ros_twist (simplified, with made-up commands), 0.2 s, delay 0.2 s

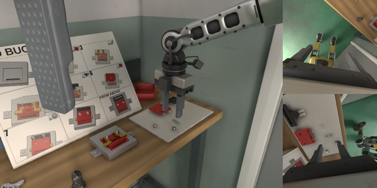R 348 -530 59, 0 1 -100, -92 40 0, 46. L 279 -23 320, 0 0 -100, 0 -100 0, 110. Camera 180 -6 369, 42 -80 -42, -89 -45 -3

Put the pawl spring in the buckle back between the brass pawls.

right_twist: {linear: {x: -0.004, y: -0.007, z: -0.044}, angular: {x: 0.00, y: 0.00, z: 0.00}}
right_gripper: {position: 0.046}
left_twist: {linear: {x: 0.000, y: 0.000, z: 0.000}, angular: {x: 0.00, y: 0.00, z: 0.00}}
left_gripper: {position: 0.110}
